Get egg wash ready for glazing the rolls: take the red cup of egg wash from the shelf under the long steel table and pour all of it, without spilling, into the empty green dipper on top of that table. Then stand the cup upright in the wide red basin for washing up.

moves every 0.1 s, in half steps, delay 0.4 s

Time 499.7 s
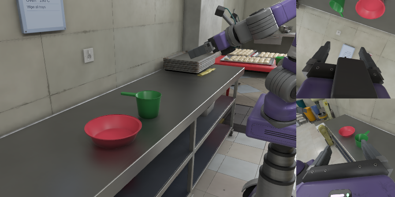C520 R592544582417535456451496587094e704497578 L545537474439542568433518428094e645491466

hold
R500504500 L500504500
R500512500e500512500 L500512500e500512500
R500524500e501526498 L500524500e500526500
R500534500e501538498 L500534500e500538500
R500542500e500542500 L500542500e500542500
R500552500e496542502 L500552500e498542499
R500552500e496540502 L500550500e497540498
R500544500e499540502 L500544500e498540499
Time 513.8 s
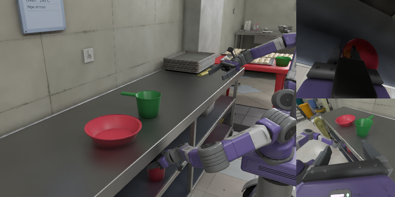C520 R592588582418535456451496587094e704541578 L501698536427557538540490591036e560630449

hold
L500498500
L500498500500500500500
hold
hold
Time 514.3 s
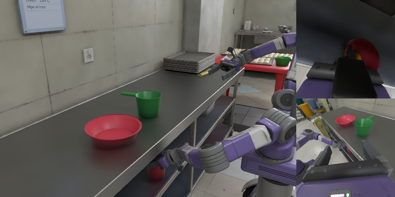C520 R592588582418535456451496587094e704541578 L501698536427557538540490591013e560630449

hold
hold
L500498500
hold
hold
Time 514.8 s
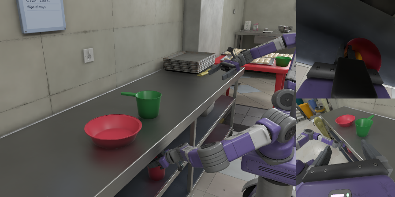C520 R592588582418535456451496587094e704541578 L501698536427557538540491591013e559630449

L513488494
L524478487
L534474478
L542472476
L542474476e515484467
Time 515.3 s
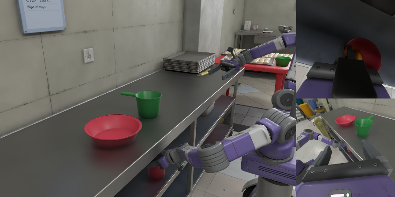C520 R592588582418535456451496587094e704541578 L501698536427557538540491591013e560629448

L535480481e515492472
L518490490
L504496498
hold
hold
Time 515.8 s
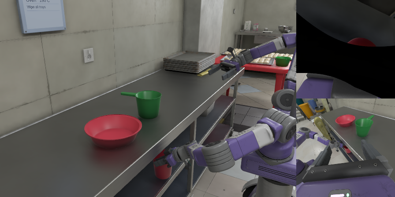C520 R592588582418535456451496587094e704541578 L512691530427557538540491591013e563624440

hold
hold
hold
L502500501
hold
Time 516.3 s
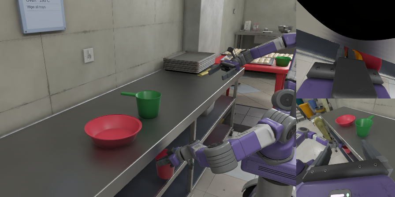C520 R592588582418535456451496587094e704541578 L513691529427557538540491591013e563624440

hold
hold
L515486479503510499500
L530472457502520501500
L542460441499528502500e551434426
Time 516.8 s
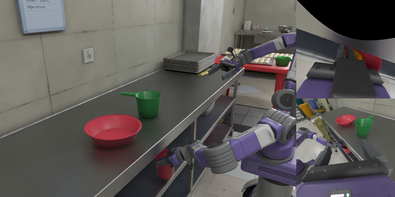C520 R592588582418535456451496587094e704541578 L513691529427557538540491591013e563624440

L548452435496532502500e566422425
L549442434496532502500
L545434436495532504500
L533422445496532507500
L521414457497530505500
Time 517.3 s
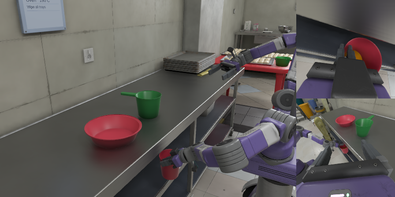C520 R592588583418535456451496587094e704541578 L520684519434557549554491584013e574610425

L509406470498526503500
L498400480499522502500
L489398487501518503500
L485398491502516501500
L481398496502514501500
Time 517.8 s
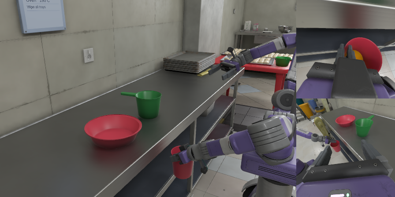C520 R592588582418535456451496587094e704541578 L529664504449558564577497564012e594583417

L481398500502512501500e525450524
L478398506502510501500e518452529
L473400510502508501500e508460530
L465404516e497466533
L458410524
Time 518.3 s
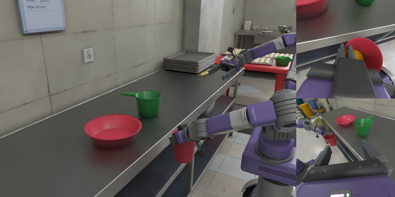C520 R592588582418535456451496587094e704541578 L526636502459558571586499551012e605566422

L449418535
L443424541502496501500
L437432546498492503500
L435438550496488507500
L435442554493488512500
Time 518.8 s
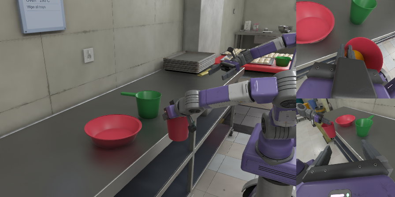C520 R592588582417535456451496587094e704541578 L517609506463557573588499547012e603556432

L435446554491488515500
L437452555490486517500
L442458554490486517500
L454466549492488514500
L467476539494492510500
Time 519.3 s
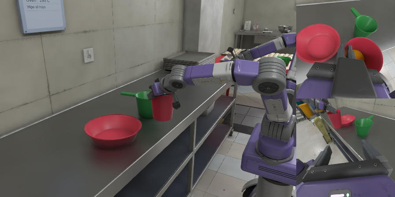C520 R592588582417535456451496587094e704541578 L500592520453558567584507553012e593551448

L480488521
L492498505499498502500
hold
hold
L491494515494498506500
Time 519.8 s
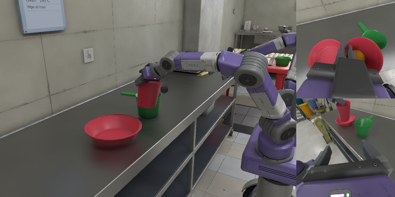C520 R592588583417535456451496587094e704541578 L487583533440556557577522560012e586551460

L480490530486494515500
L474486547482492522500
L473484554480492525500
L474484559478492524500
L479490562477494526500
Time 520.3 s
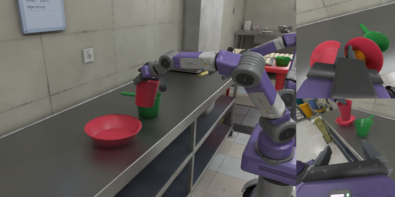C520 R592588582418535456451496587094e704541578 L485582535437555554575527560012e585550464

L484496562477494526500
L490500559476494525500
L498504555475494527500e496508558
L503506549475496527500
L509506536476496525500
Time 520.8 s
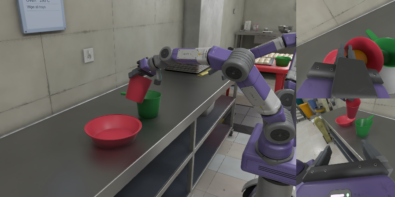C520 R592588582417535456451496587094e704541578 L478579550421547539561556556012e582550481

L515504525477498523500
L518502517478500522500
L515502514479500520500
L513500513479500520500
L515500514482500519500
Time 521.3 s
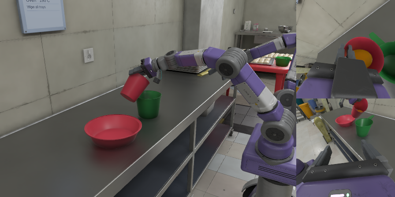C520 R592588583418535456451496587094e704541578 L479580563409534525542580542012e582551494

L516500512483498518500
L515500514483498518500
L514500515480500518500
L514500515480500518500
L517498515483500518500
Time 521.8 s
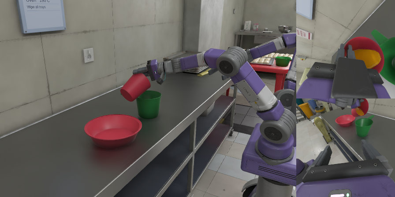C520 R592588582418535456451496587094e704541578 L483581567404520520525593525012e584551498

L516498516483500518500
L516500516482500519500
L516500516482500519500
L518498517483502518500
L518498517480500518500
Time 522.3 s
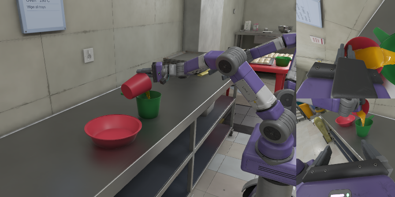C520 R592588582418535456451496587094e704541578 L487581571402507517508599508012e585552503

L519498518479500520500
L522498522478500522500
L522500522477500523500
L522500522477502523500
L518502520482502519500
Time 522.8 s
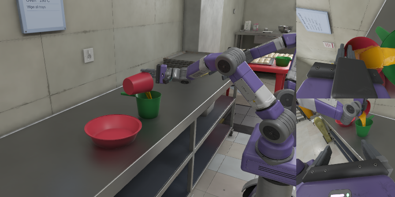C520 R592588582418535456451496587094e704541578 L492581576402492517490599490012e585554509

L512500514486500515500
L508502507
L502500501496500502500
hold
hold
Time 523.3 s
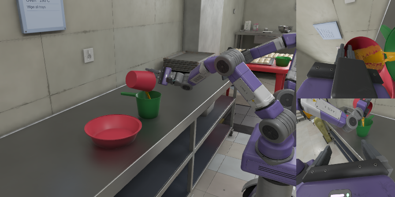C520 R592588582418535456451496587094e704541578 L497581582405476521471591471011e586556514

L500500500
hold
hold
hold
hold
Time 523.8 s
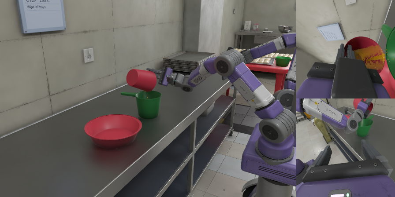C520 R592588582418535456451496587094e704541578 L498581582406475522469590468011e586556515

hold
hold
hold
hold
hold
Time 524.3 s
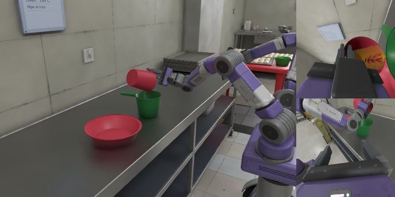C520 R592588582418535456451496587094e704541578 L498581582406475522469590469011e586556515

hold
hold
L492496493509496493500
L486494485515494486500
L479490476522492478500
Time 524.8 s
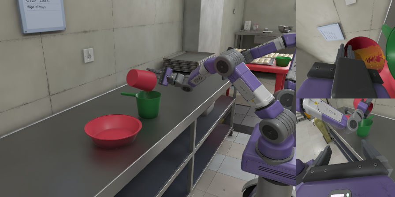C520 R592588582418535456451496587094e704541578 L498581582406475522469590469011e586556515

L474488470529490475500
L473488467533488473500
L474488466534488471500
L475490464536490470500
L476490462538490471500
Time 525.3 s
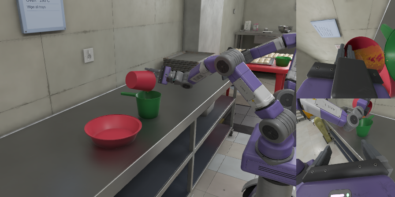C520 R592588582418535456451496587094e704541578 L494579578402485514482596480011e586555512

L475494457537488473500
L474496450537488473500
L471500439539488474500
L466504428538488476500
L462512424539486477500
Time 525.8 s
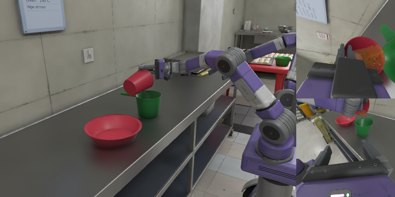C520 R592588582418535456451496587094e704541578 L487576568400509502510599514011e585553505

L462518419538486479500
L461522416540486480500
L460524415540486480500
L460528415541484482500
L461532416541484482500
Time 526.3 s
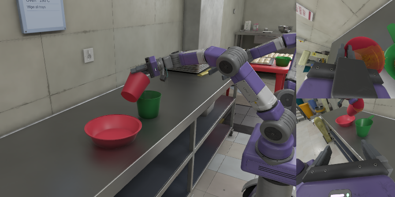C520 R592588582418535456451496587094e704541578 L478578550406533498527582551011e583551494

L464532420543486483500
L465534423543486486500
L466538428542484488500
L467542431542484488500
L467548431536486491500
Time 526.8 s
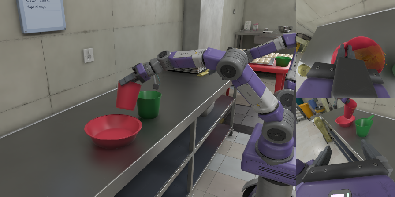C520 R592588583418535456451496587094e704541578 L467586527413550501530550582011e579553482

L466550428526488495500
L472550441514492497500
L481544458
L492524479500498500500
hold
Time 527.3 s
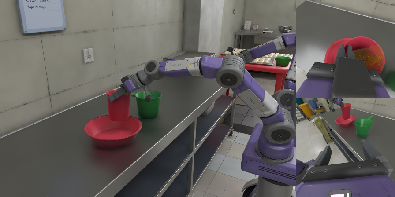C520 R592588582418535456451496587094e704541578 L457597507418556510520513597011e574558473

L500498500
hold
hold
hold
hold
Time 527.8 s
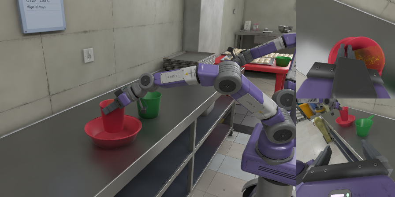C520 R592588582418535456451496587094e704541578 L454605499418557509517509598011e572561471

hold
hold
hold
hold
hold
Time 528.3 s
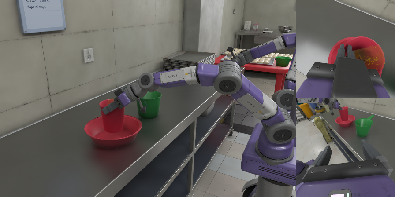C520 R592588582418535456451496587094e704541578 L453605499418557509517509598011e572561471

hold
hold
hold
hold
hold
